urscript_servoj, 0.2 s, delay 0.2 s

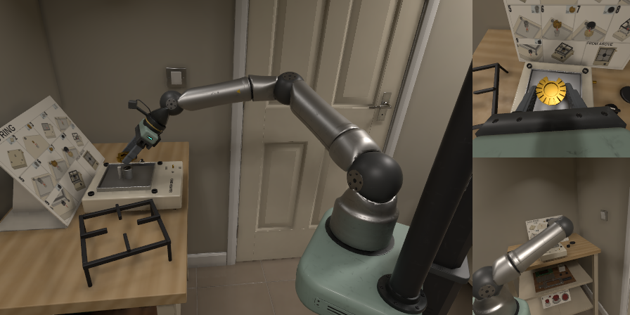R joints 40 71 76 83 123 -37 -18, 743 102 138, 45 52 -73, 75 -66 0, 56. Torso joints 550. Base. Camera 25 686 582, 43 -78 -45, -87 -50 4
servoj([0.7013, 1.2374, 1.3215, 1.4459, 2.1522, -0.6429, -0.3064])
rq_move(124)
set_torso([0.550])
set_base([0.000, 0.000, 0.0000])

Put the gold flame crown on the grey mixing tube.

servoj([0.6968, 1.2392, 1.3103, 1.4478, 2.1426, -0.6361, -0.3023])
rq_move(147)
